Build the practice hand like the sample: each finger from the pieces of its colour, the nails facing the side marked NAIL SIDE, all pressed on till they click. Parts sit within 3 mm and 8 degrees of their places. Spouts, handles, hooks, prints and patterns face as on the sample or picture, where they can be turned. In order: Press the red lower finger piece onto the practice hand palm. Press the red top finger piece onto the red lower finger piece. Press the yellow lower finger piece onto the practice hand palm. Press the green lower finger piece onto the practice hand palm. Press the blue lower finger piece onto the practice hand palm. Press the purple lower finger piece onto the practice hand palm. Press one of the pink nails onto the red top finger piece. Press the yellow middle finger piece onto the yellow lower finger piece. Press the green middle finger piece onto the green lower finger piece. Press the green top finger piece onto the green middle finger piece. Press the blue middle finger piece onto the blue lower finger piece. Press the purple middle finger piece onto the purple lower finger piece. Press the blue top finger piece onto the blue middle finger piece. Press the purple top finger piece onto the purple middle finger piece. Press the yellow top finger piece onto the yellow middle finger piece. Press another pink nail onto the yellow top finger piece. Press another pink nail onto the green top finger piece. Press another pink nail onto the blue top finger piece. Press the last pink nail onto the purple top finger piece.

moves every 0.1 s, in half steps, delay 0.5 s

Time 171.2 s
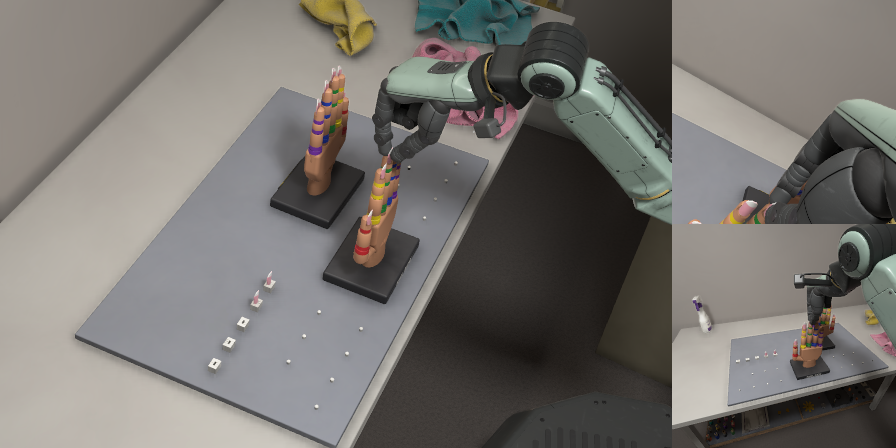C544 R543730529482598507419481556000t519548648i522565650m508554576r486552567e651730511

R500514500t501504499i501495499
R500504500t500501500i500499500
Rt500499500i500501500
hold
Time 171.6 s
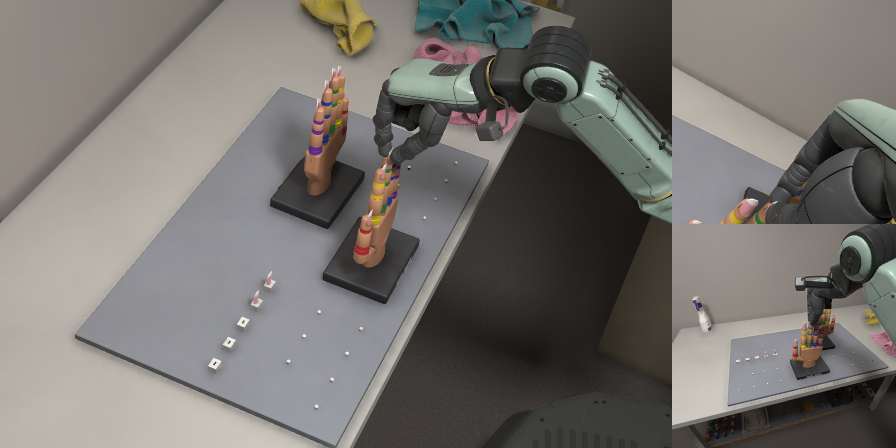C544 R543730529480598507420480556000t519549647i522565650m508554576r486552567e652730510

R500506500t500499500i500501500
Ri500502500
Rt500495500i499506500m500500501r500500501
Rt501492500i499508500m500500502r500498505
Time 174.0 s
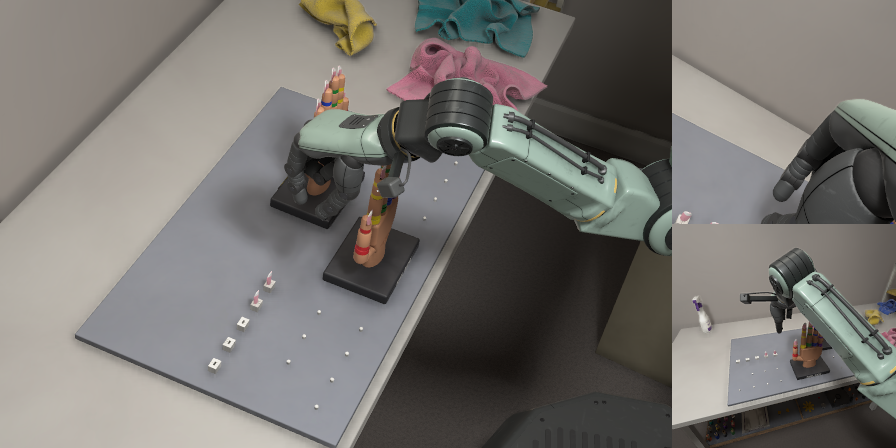C544 R517744514485599507419483556004t520539649i521573650m508552590r486548580e630728508

R494536498
R500520500
hold
hold
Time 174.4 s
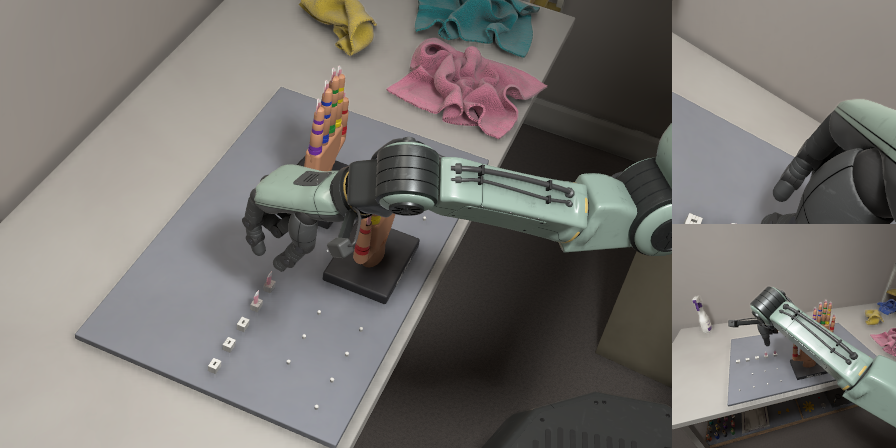C544 R505762508485599507419483556004t520539649i521573650m508552590r486548580e625726506

hold
R499518502
R499534502t500502500i500499500
R502530501t500505500i500496500
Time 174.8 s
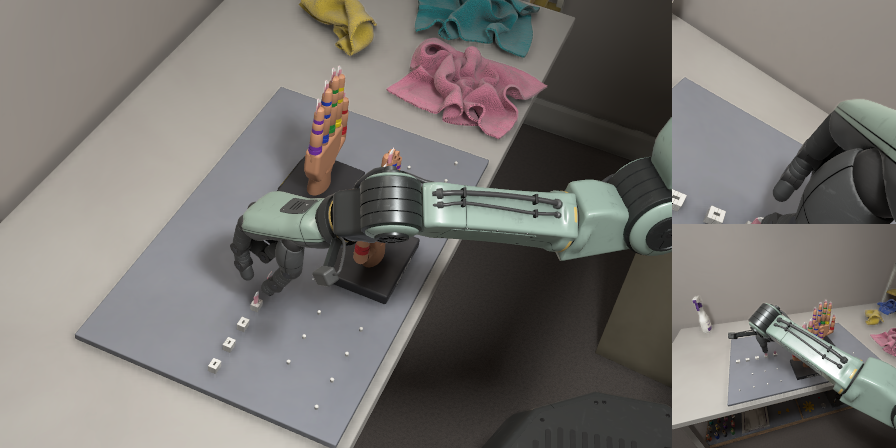C544 R503771507485599507419483556004t520539649i521573650m508552590r486548580e623726505

R500514500t500505500
R500506500t500505500i501495500
Rt500505500i501495500
Rt500505500
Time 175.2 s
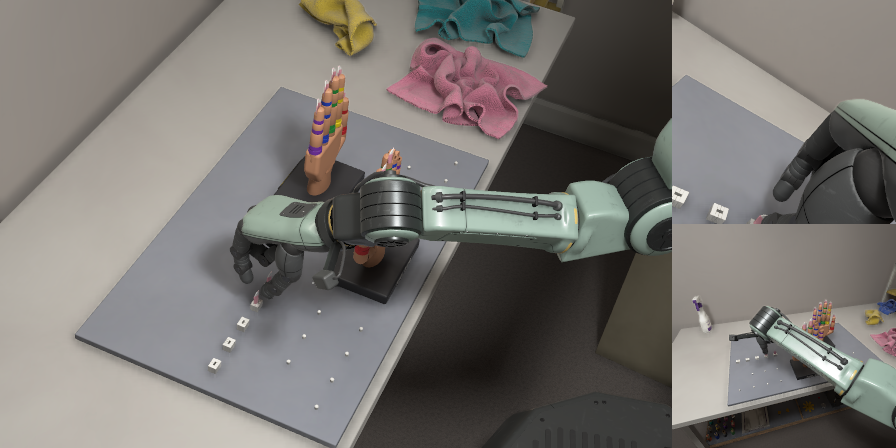C544 R503774507485599507419483556004t520539649i521573650m508552590r486548580e623726505

Rt500505500i500495500
Rt500502499i500498499
Rt501505498i501494498m500500498r500500498
Rt501509496i502491496m500500496r500500496
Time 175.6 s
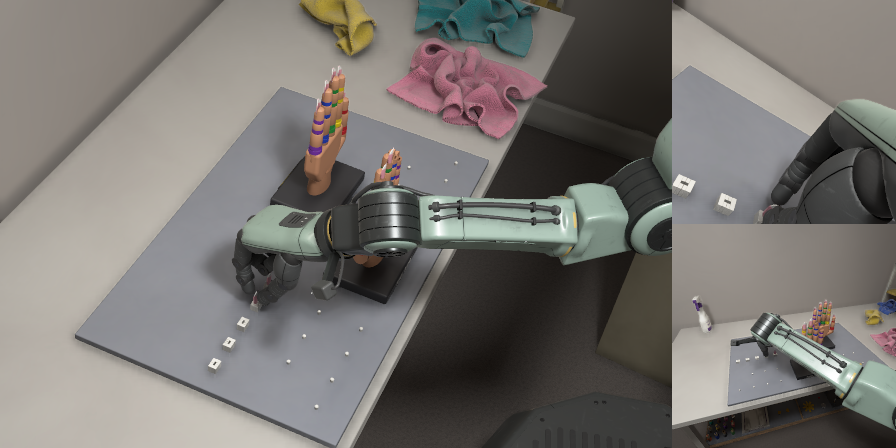C544 R503777507485599507419483556000t520545649i522568650m508552590r486548580e624726506

Rt501510496
Ri501490497m500500496r500500496
Rm500500496r500500497
R500496500m500500496r500500497
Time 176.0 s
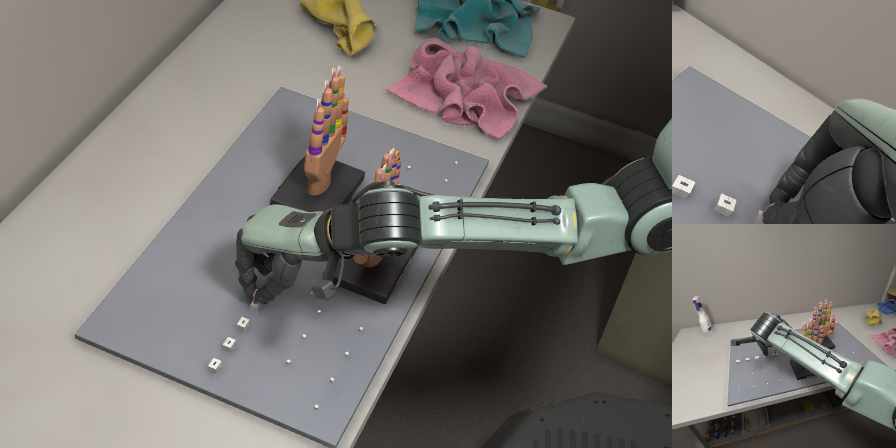C544 R503777507485599507419483556000t520547649i522566650m508552589r486548580e624726506

R500486500t501510497m500500496r500501497
R503472503
R513454511500498500500m500500496r500501497
R523438520
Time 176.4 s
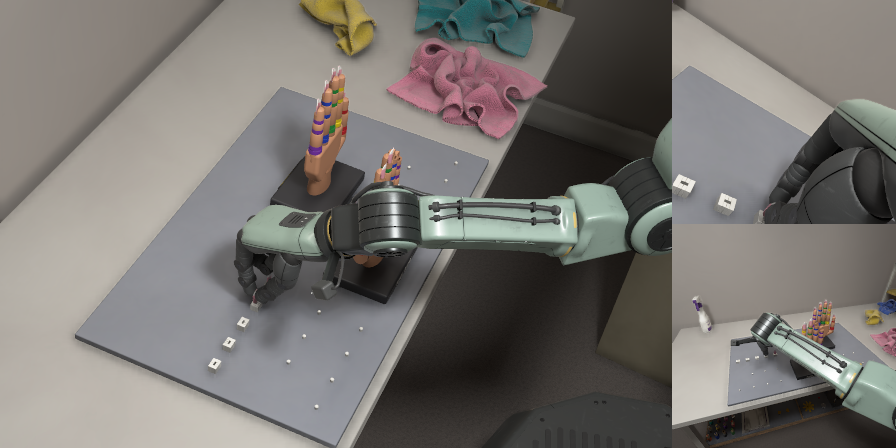C544 R503777507485599507419483556000t520548648i522565650m508552584r486549575e624726506

R536430531500498500500m500501497r500501497
R545426541500498500500
R549424544500498500500
R548424546501498498500m500501499r500501499
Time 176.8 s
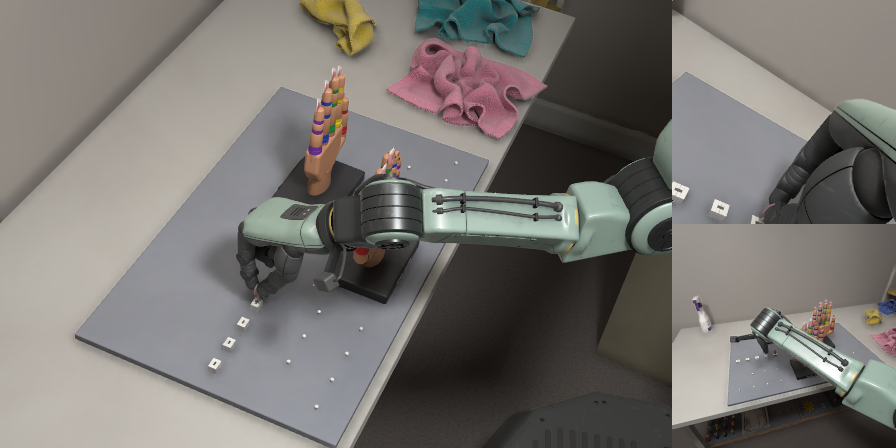C544 R504773508484599507419483556000t520548648i522564650m508552580r486549571e624726506

R550426546501496498500
R548426546
R550426546501496498500
R552426545501496498500
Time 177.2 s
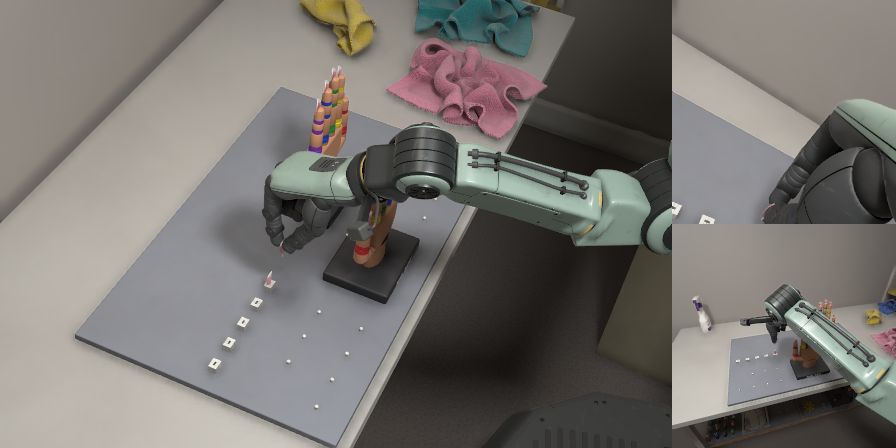C544 R512757515483598507418482554000t520548648i522564650m508553577r486551568e630728508

R555428544501496498500
R558434541501496498500
R560452529
R560472516501498498500
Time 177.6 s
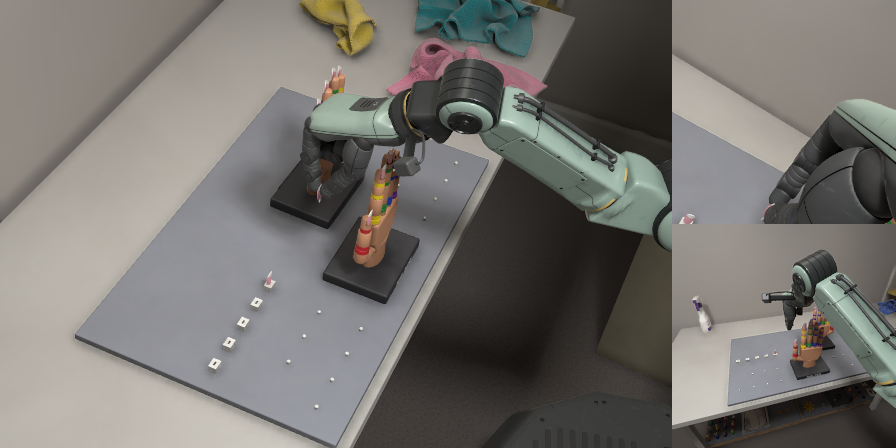C544 R523740525483598506416483552000t520548648i522564650m508554576r486551567e636729510

R552496503
R540516494
R521526494
R507526498
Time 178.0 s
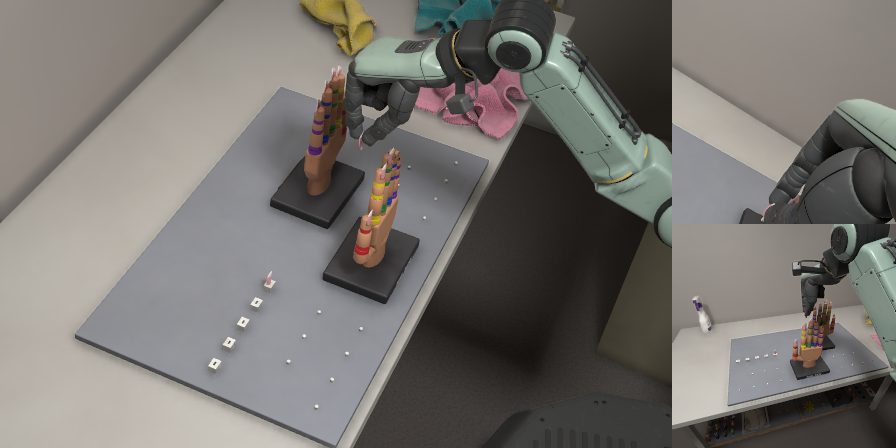C544 R535725534483598506415482549000t520548648i522564650m508554576r486551567e638729512

R503518499498500499500
hold
R500502500
hold
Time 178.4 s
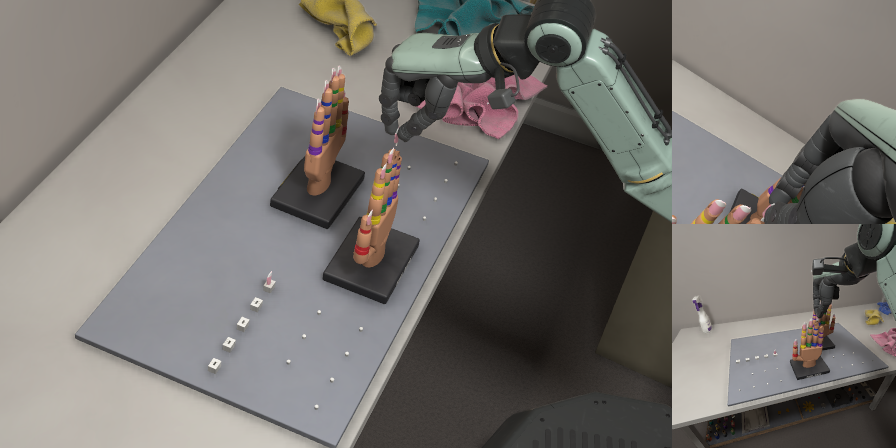C544 R545725534484598506414483549000t520548648i522564650m508554576r486551567e647730511

hold
R500502500504502508500
R502506501506504515500
R502508501502504511500
R500506500
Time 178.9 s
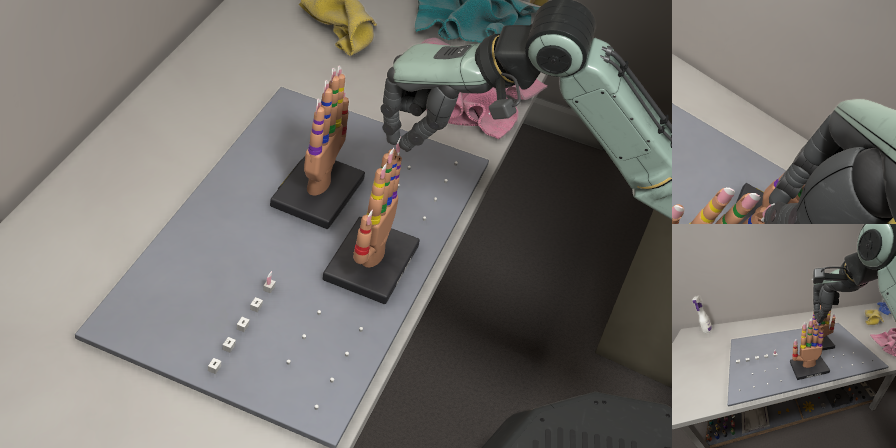C544 R546728534484599505414483549000t520548648i522564650m508554576r486551567e651730510

R498508499
R500510500
R500506500
hold
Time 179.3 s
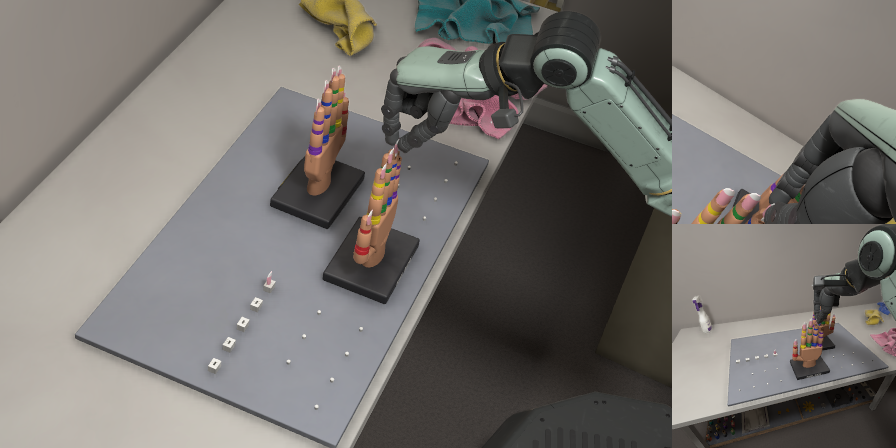C544 R546729534478597508416477550000t520548648i522564650m508554576r486551567e655730510

hold
R500508500
R500516500
R502522501
